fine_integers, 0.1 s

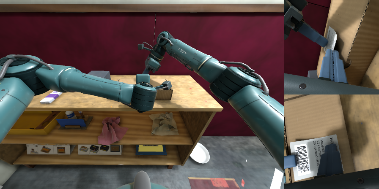R 594 1 77, -2 50 -86, 100 2 -1, 0. L 516 -2 79, 94 1 -34, -34 -1 -94, 0. Base. Head 0 34. Camera 117 0 297, 83 0 -56, 0 -100 0
59398,125,7703,-19016,-19362,-5047,0,51623,-181,7909,-14698,14472,-10187,0,0,0,0,-6,6001

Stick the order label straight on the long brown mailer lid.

59374,141,6993,-19042,-19372,-4856,0,51773,-181,8261,-14727,14467,-10195,1200,14,6,0,-8,6000
